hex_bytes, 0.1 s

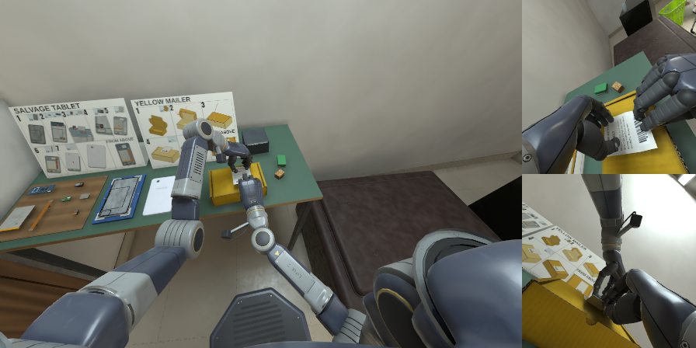R -69 523 401, -22 53 82, -14 -85 51, 0, tips 15 41 124, 21 51 125, 5 51 125, -12 47 121, -28 49 109. L -81 522 474, 0 100 0, -88 -1 -48, 29, tips 15 -25 124, 21 -69 125, 4 -69 125, -13 -70 122, -28 -72 109. Base. Camera 616, 0 76 65, 100 0 0

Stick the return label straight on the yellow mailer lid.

800800800800800800FFF8008008008008008008008008008008008008008008007FF804839800800800B13800800800800800800800800800800800800800800800800800800
